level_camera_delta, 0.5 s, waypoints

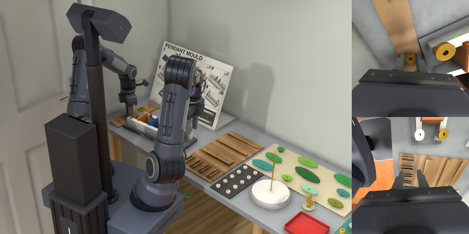R 61 1084 1698, 0 100 -1, 57 0 82, 35. L -218 1221 2035, 0 100 0, 37 0 -93, 29. Camera 1236, 0 52 85, 100 0 0

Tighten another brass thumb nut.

R450534577501395501500 L500500500500500500489
